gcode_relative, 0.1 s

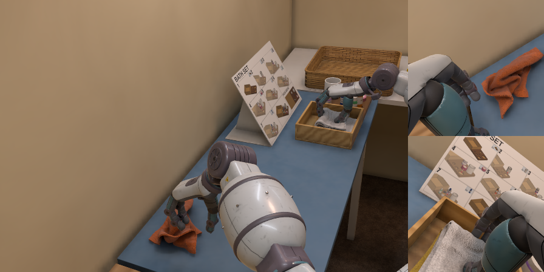R 561 -594 869, 31 -2 -95, 95 -7 31, 43, tips 21 26 153, 30 90 155, 6 90 154. L 759 193 940, 0 0 -100, -100 0 0, 52, tips 21 -22 153, 30 -94 155, 6 -94 155. Camera 343 943 1693, 38 -77 -50, -91 -40 -8

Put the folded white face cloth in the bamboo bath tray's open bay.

T1 G91 G1 X-1.1 Y-0.3 Z2.1 A-0.2 B-1.1 C0.0 S45.1
T1 M100 (thumb) -0.1 -0.9 0.6
T2 G91 G1 X0.0 Y0.0 Z0.0 A0.0 B0.0 C0.0 S51.8
